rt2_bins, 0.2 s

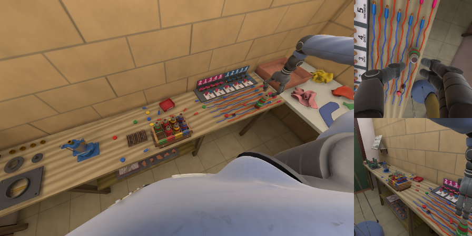R 617 -897 1013, 0 0 -100, -95 -32 0, 35, tips 0 -30 176, 15 28 178, -15 28 178. Base. Head -15 57. Camera 123 -31 1727, 52 -13 -84, -26 -97 -1

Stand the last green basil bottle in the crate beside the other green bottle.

0 128 124 128 128 128 128 196 128 128 128 128 128 128 128 128 128 128 128 128 128 128
